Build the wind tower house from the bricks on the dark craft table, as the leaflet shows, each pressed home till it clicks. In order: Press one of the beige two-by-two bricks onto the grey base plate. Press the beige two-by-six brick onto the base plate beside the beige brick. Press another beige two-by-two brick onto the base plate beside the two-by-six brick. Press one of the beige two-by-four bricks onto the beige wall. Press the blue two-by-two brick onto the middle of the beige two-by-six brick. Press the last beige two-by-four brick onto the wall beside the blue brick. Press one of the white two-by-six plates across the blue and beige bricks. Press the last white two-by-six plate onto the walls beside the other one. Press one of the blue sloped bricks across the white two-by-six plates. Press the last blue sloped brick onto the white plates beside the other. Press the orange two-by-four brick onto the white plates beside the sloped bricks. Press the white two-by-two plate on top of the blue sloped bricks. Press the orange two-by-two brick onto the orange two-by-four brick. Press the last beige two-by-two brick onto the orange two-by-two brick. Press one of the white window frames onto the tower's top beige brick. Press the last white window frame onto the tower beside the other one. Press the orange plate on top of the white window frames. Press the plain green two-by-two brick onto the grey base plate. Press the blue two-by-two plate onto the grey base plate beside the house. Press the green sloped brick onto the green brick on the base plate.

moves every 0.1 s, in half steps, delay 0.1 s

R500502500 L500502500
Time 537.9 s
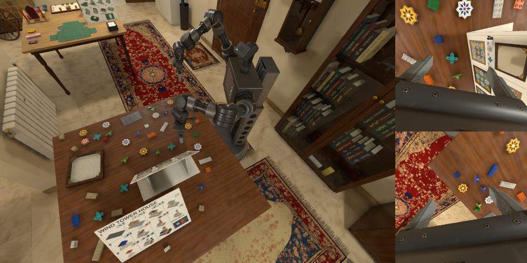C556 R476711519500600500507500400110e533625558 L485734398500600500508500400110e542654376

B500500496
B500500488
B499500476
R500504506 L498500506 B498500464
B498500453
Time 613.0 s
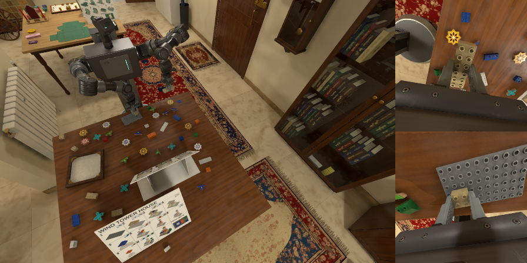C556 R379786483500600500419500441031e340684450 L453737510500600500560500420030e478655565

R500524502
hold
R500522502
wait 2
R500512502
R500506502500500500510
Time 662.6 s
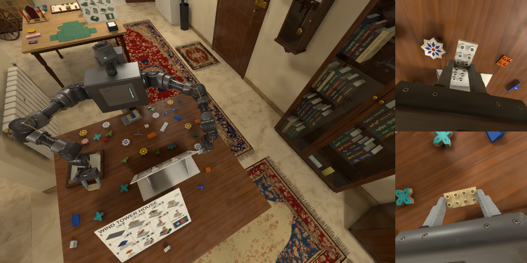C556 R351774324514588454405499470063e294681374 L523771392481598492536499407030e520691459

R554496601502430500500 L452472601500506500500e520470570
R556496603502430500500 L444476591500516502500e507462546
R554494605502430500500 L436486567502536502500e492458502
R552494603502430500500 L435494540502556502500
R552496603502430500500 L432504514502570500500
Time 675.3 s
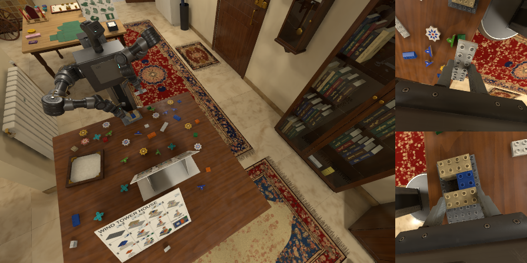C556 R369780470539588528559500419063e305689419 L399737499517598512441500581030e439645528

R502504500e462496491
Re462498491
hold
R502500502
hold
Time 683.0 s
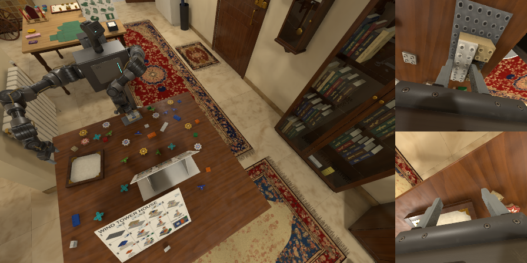C556 R273770368500600500476500597081e248684422 L378778472517598511441501581040e414676495

hold
hold
L504498502
L508476500
L516454498500496500540
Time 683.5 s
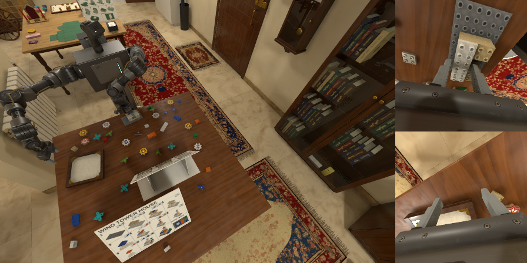C556 R273771368500600500476500597081e248684422 L378777472517598512441501581041e415676495

L534460493498472500540
L554482487494448500540
L570500484492434500540
L576508480492430500540e514514500
L576510480492430498531
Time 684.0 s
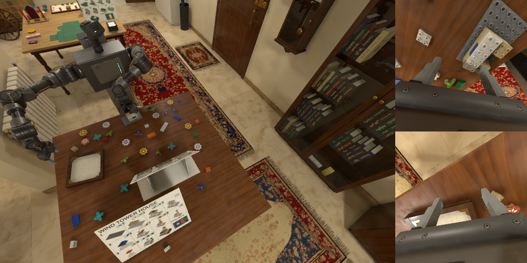C556 R273771368500600500476500597081e248684422 L387771469513598513420503560079e424673500

L576508480492432498500
L574508482492432498500
L576510482492432500500
L576510480492432500500
L576510480492432498500
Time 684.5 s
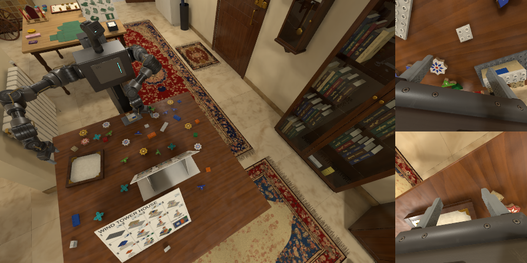C556 R273771368500600500476500597081e248684422 L406772464506599512400506504110e437678505

L574510480492432498500
L574510480492432498500
L577510478492432498500
L579508478490432498500
L577510478490432498500
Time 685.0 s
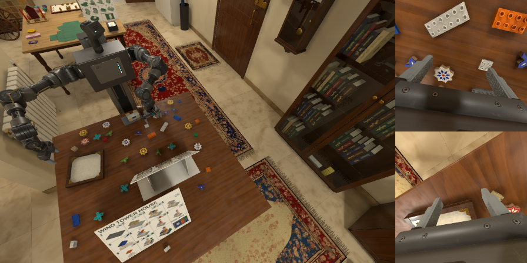C556 R273771368500600500476500597081e248684422 L426774457501600507419505441110e447684510

L574510480492434500500
L568512482492436500500
L560512483492442498500
L542520489494462498500
L524528495498484500500
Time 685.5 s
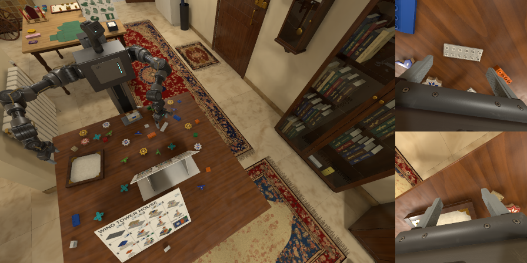C556 R274771368500600500476500597081e248684422 L442776453500600501458501409110e453690514

L510522498
hold
hold
hold
hold
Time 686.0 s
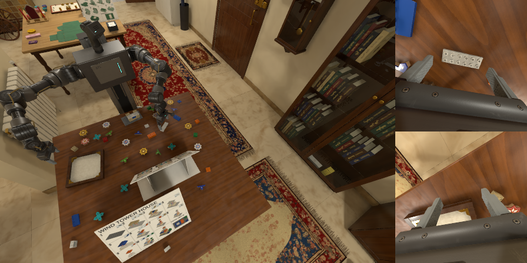C556 R273771368500600500476500597081e248684422 L445780452500600500465500406110e453693513

L502504502
L500504502
hold
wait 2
L500526500
L498548498
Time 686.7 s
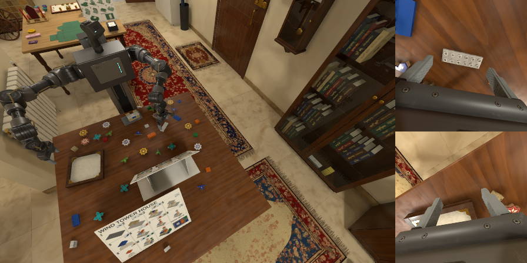C556 R273771368500600500476500597081e248684422 L445780452500600500465500406110e453693513

L498556498
L500544500
L500526502
L500512502
hold
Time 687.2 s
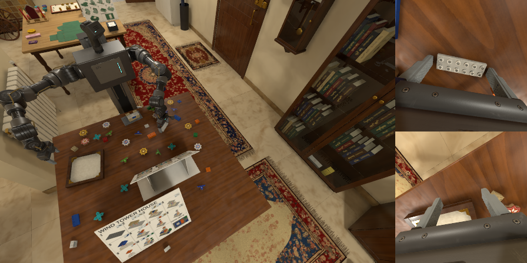C556 R274771368500600500476500597081e248684422 L444789451500600500465500406110e452700512

L502502502500500500460
L502502502500500500460
L502502502500500500460
hold
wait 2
L502502502500500500460
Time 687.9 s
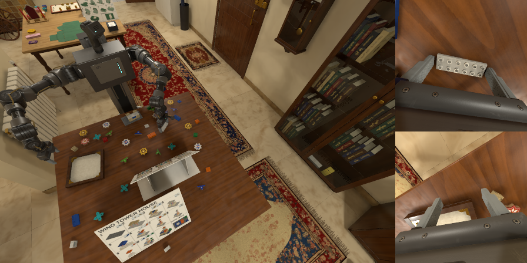C556 R273771368500600500476500597081e248684422 L444789451500600500465500406098e452700512

L502502502500500500490
L502498502500500500490
L502474500500500500490e471468477
L496448502
L470440513500506500500
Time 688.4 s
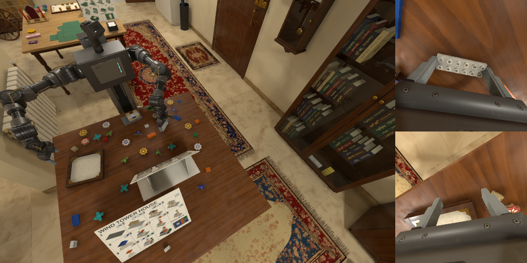C556 R274771368500600500476500597081e248684422 L444786451500600500465500406094e452698512

L437448527500514500500e476442489
L413466536500522500500e468444483
L403480540500524502500e461456475
L397490542502524502500
L395492540502524502500
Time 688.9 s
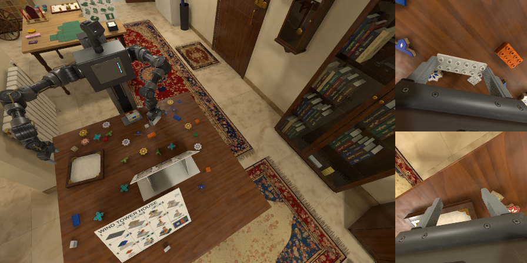C556 R273771368500600500476500597081e248684422 L426776458501600500452500413094e453686515

L395490540500524500500
L397490540500524500500
L397490542500526502500
L397492542502526502500
L397492540502526502500e407466444
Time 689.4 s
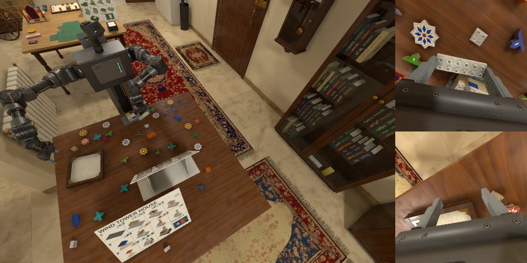C556 R273771368500600500476500597081e248684422 L399773468500600499434500425094e447683511

L399492540502524500500e393454443
L403492538500524500500e393460447
L413496534500522500500
L441510525500514502500
L470522513
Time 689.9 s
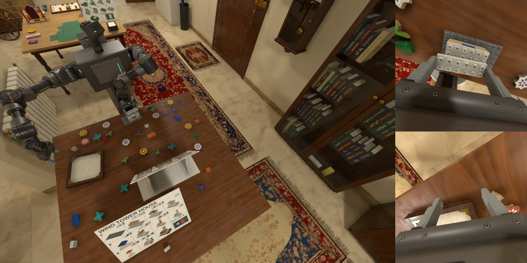C556 R273771368500600500476500597081e248684422 L375770477501600500420500440094e432676503

L492522506500502502500
L500512502
hold
hold
L504516502
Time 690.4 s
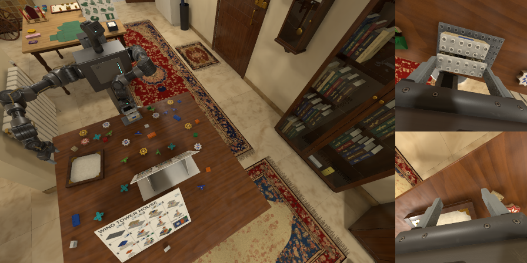C556 R273771368500600500476500597081e248684422 L372773478500600500419500441094e429678500

L504528502
L502524504
L502510502
hold
hold
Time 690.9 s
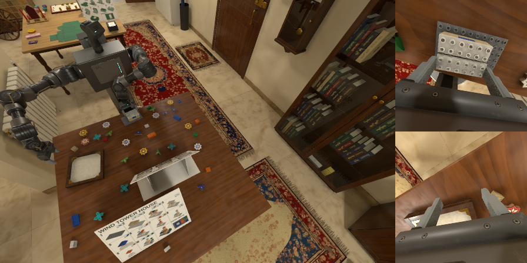C556 R273771368500600500476500597081e248684422 L372777478500600500419500441094e429681499

L506504500
L506504498502502498500
L506504500
L504504500
L504506502
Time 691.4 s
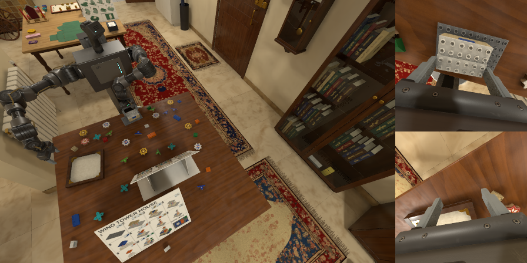C556 R274771368500600500476500597081e248684422 L373777478500600501419501441094e429681499

L502508502
L502512502
L502518502500500500500
L502524502
L502530502
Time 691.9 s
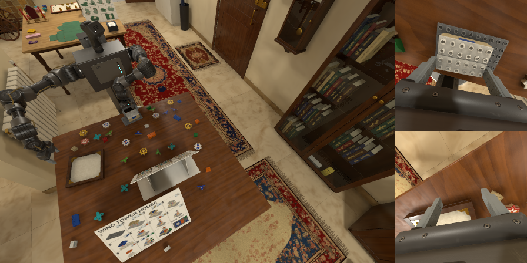C556 R273770368500600500476500597081e248684422 L373778478501600500419501441094e429682499

L502528502
hold
hold
hold
L502514502
L502506502502500502510
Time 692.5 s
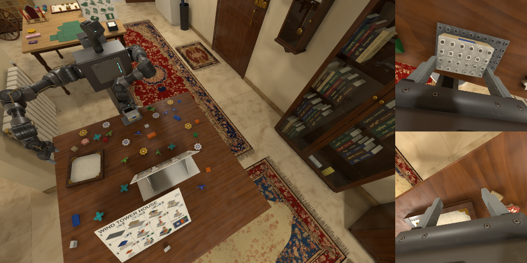C556 R273770368500600500476500597081e248684422 L373778478501600500419501441094e429682499

L502504502
L502502502500500500500
hold
hold
hold
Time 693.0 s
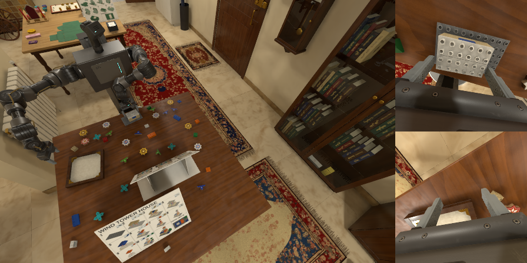C556 R273770368500600500476500597081e248684422 L373778478501600500419501441104e429682499

L504498502
L504472502
L510444500500496500476
L540442499500480500500
L574462500500458500500
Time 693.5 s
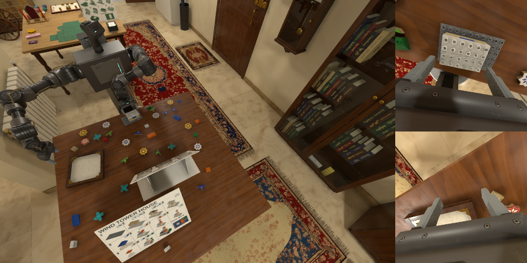C556 R273771368500600500476500597081e248684422 L374771478501600500420501440095e430678501

L604492500500442502500e537490527
L620510499500434500500
L624518499500432500500
L622518499500432500500
L622520499500432500500
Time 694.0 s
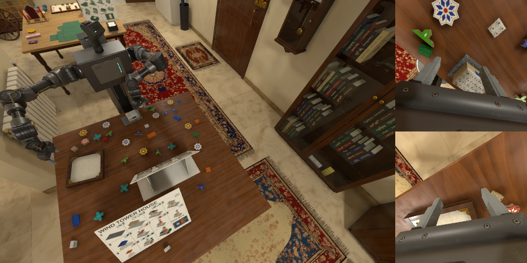C556 R274771368500600500476500597081e248684422 L400770477500600500461500408080e448677513

L622520499500432500500
L622520499500432498500
L622518499500432498500
L622518499500432498500e514506514
L622518499498432500500e510508510
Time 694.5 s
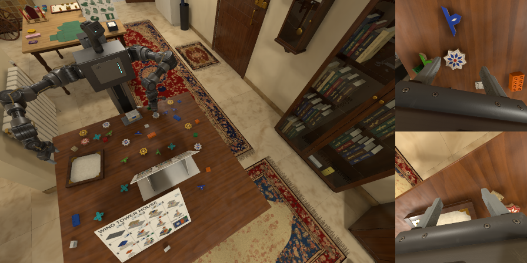C556 R273771368500600500476500597081e248684422 L430774477500600501519501402080e463684527

L622520499498432500500e508508508
L620520499500432500500
L614518499500436500500
L608516499500438498500
L586514498500452498500
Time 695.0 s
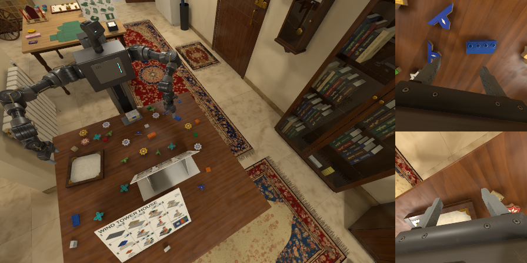C556 R274771368500600500476500597081e248684422 L459778477499600500570501429080e470689536

L560510497500468498500
L530508499498484500500
hold
hold
L502502500
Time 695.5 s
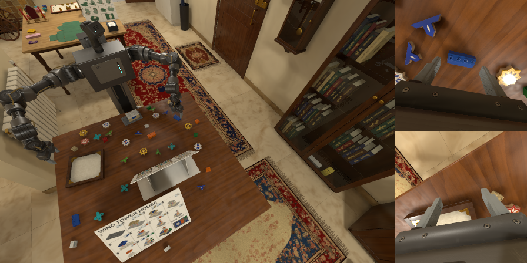C556 R273771368500600500476500597081e248684422 L470779476500600500583500445080e471692537

L502502500
hold
hold
L502504498
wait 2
L500502500
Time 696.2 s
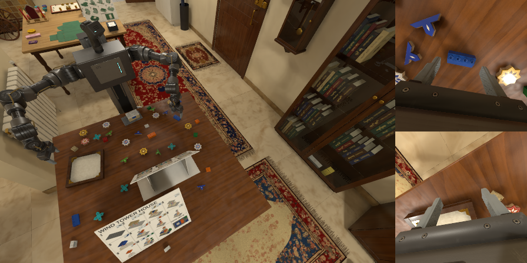C556 R273771368500600500476500597081e248684422 L470779476500600500583500445080e471692537

hold
hold
L502524500
L502546500
L502552502
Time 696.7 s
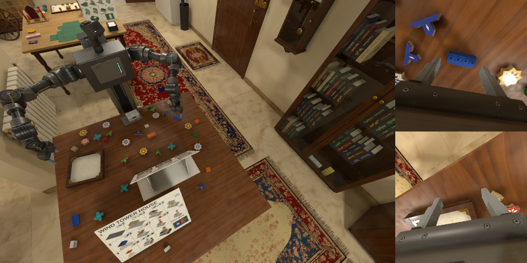C556 R273771368500600500476500597081e248684422 L469782476500600500583500445080e471693537

L502542500500498500460
L502524500500498500460
L502510500500500500460
hold
L502502500500500500460
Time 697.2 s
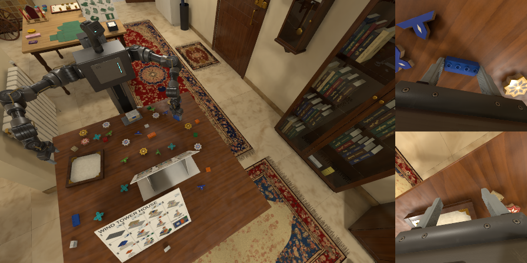C556 R273771368500600500476500597081e248684422 L470788476500600500584500445066e471698536

L502504500500500500490
L502504500500500500490
L502502500500500500490
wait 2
L500498500
L500472500
L498444500500504500500e482446482
L482440502500522500500
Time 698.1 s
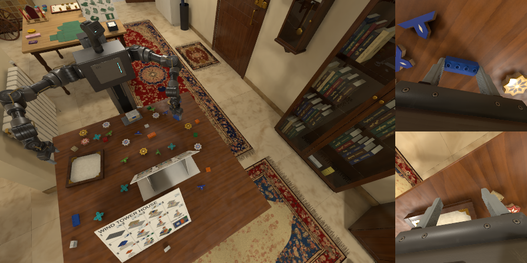C556 R274771368500600500476500597081e248684422 L469786476500600500584500445062e471696536

L464456503500544502500
L448476503502562502500
L442490501502570500500
L438498503500572500500
L438498503500572502500e469466461
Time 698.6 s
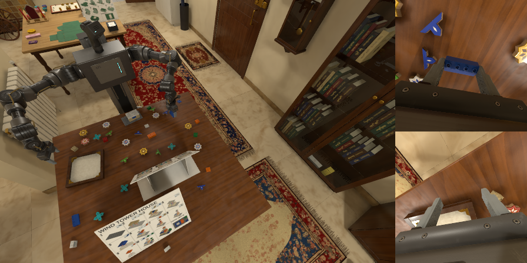C556 R274771368500600500476500597081e248684422 L460776476500600500557500418062e470687537

L438496503500572502500
L438496503500572500500
L438496503500572500500
L438496503500572502500
L438496503500572502500
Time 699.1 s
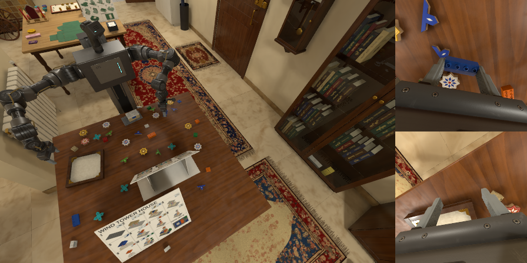C556 R273771368500600500476500597081e248684422 L444774477501600500497500400062e467682533

L438496503500572502500
L438498503500572500500e445468441
L438498503500572500500
L440496503500572500500
L440496503500572502500
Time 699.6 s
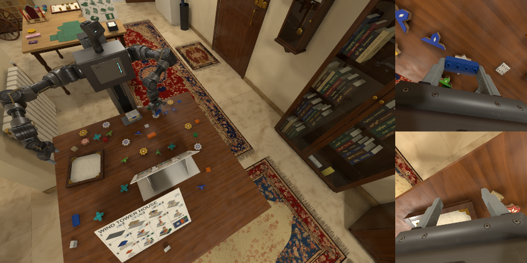C556 R273771368500600500476500597081e248684422 L427773477501600500438500421062e461678528

L440496503502572502500
L438496503502572500500
L438496503500572500500
L438498503500572502500e425472440
L440496503500572502500e423472442
